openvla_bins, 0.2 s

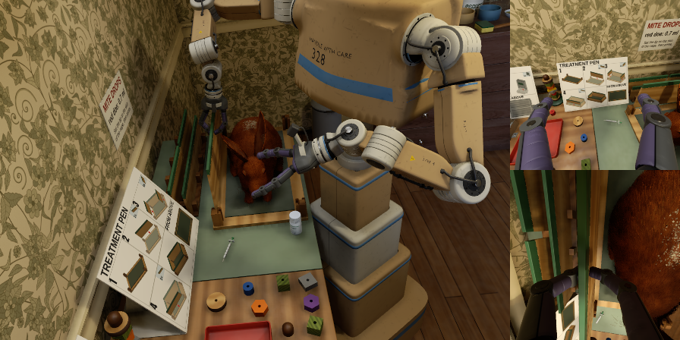R -139 -138 1480, 1 79 61, 100 -3 3, 2, tips 0 -22 144, 0 -3 142. L 12 8 984, -87 33 36, 9 -62 78, 126, tips 0 75 146, 0 -74 147. Base. Camera 984, -12 -78 -61

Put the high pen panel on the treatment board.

129 131 131 128 128 128 0 128 128 128 128 128 128 128 128 128 128 128 128 255 128 128 128 128 128 128 128 128 128
